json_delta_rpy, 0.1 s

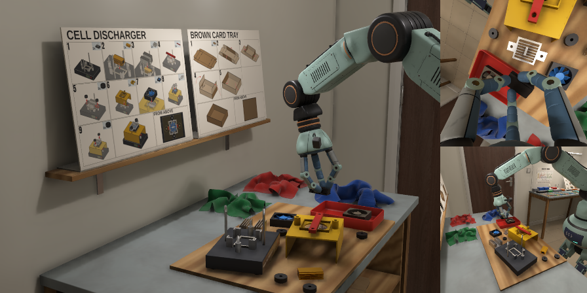R 466 -252 114, -30 7 -95, 95 0 -30, 21, tips 0 -14 143, 18 7 146, -21 8 146. Base. Camera -24 1043 495, 52 -83 -20, -85 -53 -1

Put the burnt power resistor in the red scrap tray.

{"arm": {"position": {"x": -3.0, "y": -12.6, "z": -12.4}, "rotation": {"roll": -0.8, "pitch": 1.5, "yaw": -5.8}, "grip": 0.05}}
